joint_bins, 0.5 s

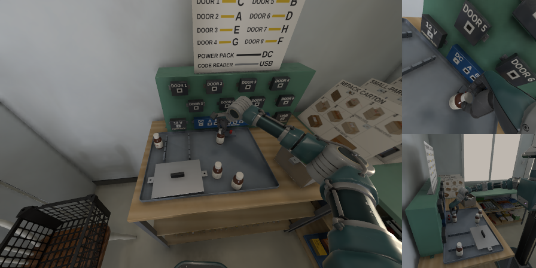R joints 73 35 -73 82 58 -62 29, 675 -85 101, -1 -1 -100, 94 34 -1, 11, tips 15 28 124, 15 65 125, 6 44 69, -10 40 62, -21 40 56. Torso joints 673. Base. Camera 137 0 579, 72 3 -69, 4 -100 0

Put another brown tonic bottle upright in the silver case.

141 128 126 133 128 113 148 0 129 130 127 129 127 127 128 128 124 128 129 124 127 129 125 127 128 128 128
